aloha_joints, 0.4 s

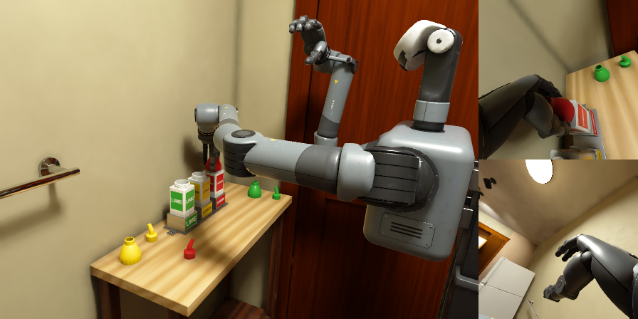R joints 55 13 18 133 92 -72 16, 368 -39 573, -4 95 -32, 12 32 94, 68, tips 17 4 124, 27 89 125, 6 89 125, -16 89 121. L joints 85 24 -65 62 87 -59 -5, 698 -86 162, 0 0 -100, -53 85 0, 49, tips 17 -14 124, 27 -80 125, 6 -80 125, -15 -74 121. Torso joints 614. Base. Camera 18 837 521, 51 -82 -28, -84 -54 4
[1.492, 0.425, -1.128, 1.084, 1.527, -1.032, -0.095, 0.52, 0.017, -0.014, 0.124, 0.027, -0.080, 0.125, 0.006, -0.080, 0.125, -0.015, -0.074, 0.121, 0.955, 0.228, 0.321, 2.325, 1.612, -1.251, 0.283, 0.71, 0.017, 0.004, 0.124, 0.027, 0.089, 0.125, 0.006, 0.089, 0.125, -0.016, 0.089, 0.121, 0.614, 0.000, 0.000, 0.000]

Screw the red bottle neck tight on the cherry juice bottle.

[1.501, 0.372, -1.068, 0.959, 1.630, -1.095, -0.354, 0.36, 0.018, -0.032, 0.121, 0.026, -0.069, 0.124, 0.006, -0.073, 0.124, -0.015, -0.074, 0.121, 0.954, 0.228, 0.322, 2.324, 1.613, -1.251, 0.282, 0.72, 0.017, 0.004, 0.124, 0.028, 0.088, 0.125, 0.006, 0.089, 0.125, -0.017, 0.089, 0.121, 0.614, 0.000, 0.000, 0.000]
